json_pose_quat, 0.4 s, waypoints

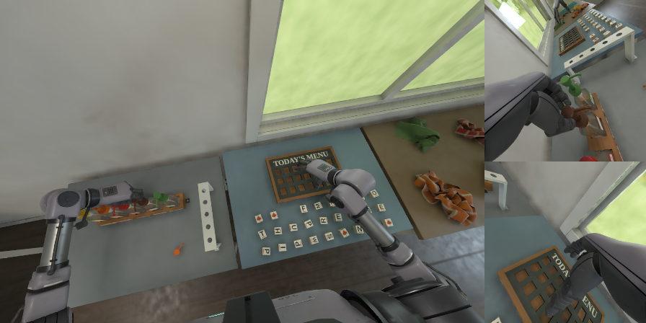R 350 -330 1013, 0 0 -100, 91 42 0, 96, tips 15 -12 123, 26 105 124, 5 106 125, -16 106 122, -40 102 103. L 405 411 1007, -1 0 -100, -26 96 0, 25, tips 14 -24 125, 22 -64 126, 5 -65 126, -12 -43 56, -28 -40 51. Base. Camera 215 -11 1710, 35 -7 -93, -20 -98 0
{"right": {"position": [0.350, -0.330, 1.013], "rotation": [0.000, 0.538, 0.843, 0.000], "gripper": 0.096, "thumb": [0.015, -0.012, 0.123], "index": [0.026, 0.105, 0.124], "middle": [0.005, 0.106, 0.125], "ring": [-0.016, 0.106, 0.122], "little": [-0.040, 0.102, 0.103]}, "left": {"position": [0.405, 0.411, 1.007], "rotation": [0.003, 0.133, -0.991, 0.000], "gripper": 0.025, "thumb": [0.014, -0.024, 0.125], "index": [0.022, -0.064, 0.126], "middle": [0.005, -0.065, 0.126], "ring": [-0.012, -0.043, 0.056], "little": [-0.028, -0.040, 0.051]}, "base": [0.000, 0.000, 0.000]}

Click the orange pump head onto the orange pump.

{"right": {"position": [0.350, -0.330, 1.012]}, "left": {"position": [0.405, 0.411, 1.018], "rotation": [0.002, 0.133, -0.991, -0.003], "gripper": 0.032, "thumb": [0.014, -0.021, 0.124], "index": [0.023, -0.071, 0.126], "middle": [0.005, -0.070, 0.125], "ring": [-0.012, -0.042, 0.057], "little": [-0.027, -0.040, 0.051]}}
